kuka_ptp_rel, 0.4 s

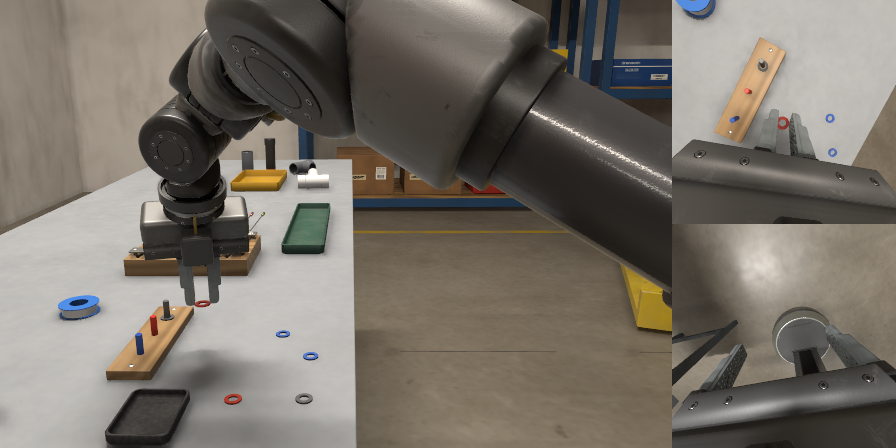R joints 147 -14 -126 88 -35 56 -158, 452 68 984, 0 0 -100, 0 -100 0, 110. L joints -27 126 -2 68 -44 36 116, 512 734 924, 36 9 -93, 26 -97 1, 16. Torso joints 534. Camera -122 555 1175, 97 3 -26, 3 -100 -1

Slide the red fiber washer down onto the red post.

R: PTP_REL {A1 0.02, A2 -0.05, A3 0.04, A4 -0.01, A5 -0.02, A6 0.01, A7 0.04}
L: PTP_REL {A1 -15.64, A2 0.32, A3 1.51, A4 -20.41, A5 7.08, A6 12.87, A7 -2.46}
L: GRIP(0.4)
